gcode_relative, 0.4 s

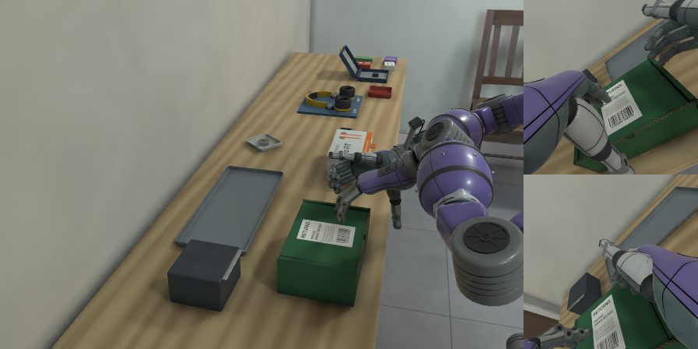R 569 -44 157, 34 92 -21, 89 -39 -23, 0, tips 65 96 80, 23 80 105, 4 84 112, -14 79 106. L 515 42 137, 10 0 -99, -99 -3 -10, 96, tips 15 9 124, 21 -102 125, 4 -103 126, -13 -101 122. Base. Camera 482 992 720, 23 -86 -46, -97 -26 -1

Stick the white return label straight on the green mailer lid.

T1 G91 G1 X-38.1 Y-28.9 Z21.8
T2 G91 G1 X3.8 Y56.9 Z24.4 A0.4 B-15.6 C0.0 S96.0
T2 M100 (index) 0.1 -1.2 -0.2
T2 M100 (ring) 0.0 -3.7 0.0
